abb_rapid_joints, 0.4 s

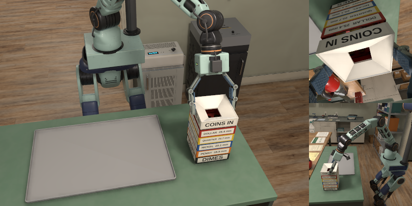R joints -24 35 9 77 -27 49 48, 652 275 192, 45 -3 -89, 6 100 0, 119. Torso joints 349. Base. Camera 1360 -93 864, -75 18 -64, 23 97 1
MoveAbsJ [-24.0,35.2,9.0,76.9,-26.8,48.5,48.1], vmax, fine, tool0;
g_MoveTo 118.7;
Set_torso [349.4];
Set_base [0.0,0.0,0.0];

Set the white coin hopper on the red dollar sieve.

MoveAbsJ [-24.3,35.7,8.5,77.2,-27.1,47.9,49.1], vmax, fine, tool0;
g_MoveTo 103.9;
Set_base [0.0,-0.1,0.0];
